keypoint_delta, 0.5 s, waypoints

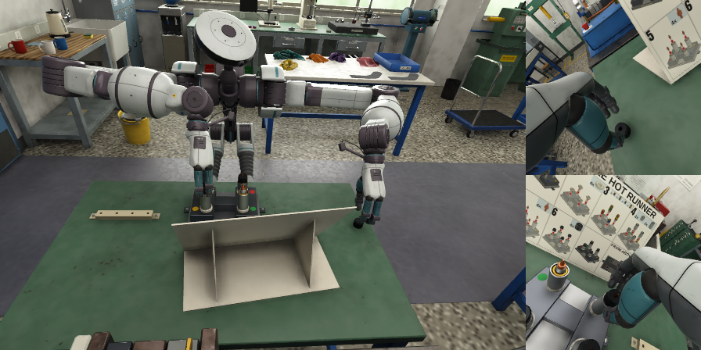R -144 571 722, -2 100 0, 9 0 -100, 39, tips 21 29 153, 34 88 154, 9 88 154. L 372 653 722, 0 100 0, -7 0 100, 39, tips 22 -28 153, 33 -87 155, 9 -88 155. Base. Camera 717, 4 58 81, 100 -6 0

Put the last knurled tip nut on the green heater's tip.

R495500499463499478547499524t500501500i500500500m500500500 L500501500501499496500499505t500500500m499499499 B500500500
